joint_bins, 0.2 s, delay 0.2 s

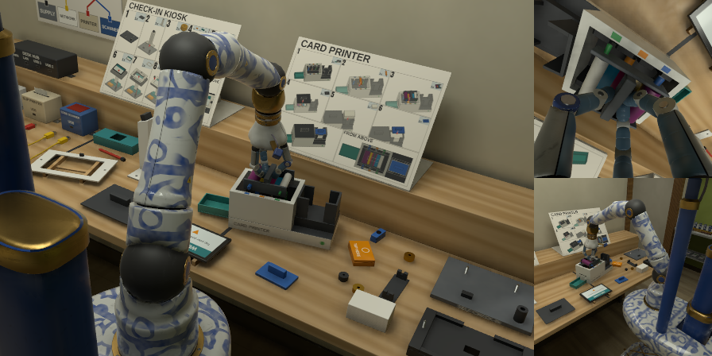R joints -23 26 -20 93 11 55 -104, 566 73 148, 14 2 -99, -24 97 -2, 7, tips 0 -20 146, 5 4 144, -7 4 143. Torso joints 467. Base. Camera -497 -477 817, 77 40 -50, 49 -87 7

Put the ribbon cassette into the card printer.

129 129 129 131 129 126 126 6 128 128 128 128 128 128 128 128 128 128 128 128 128
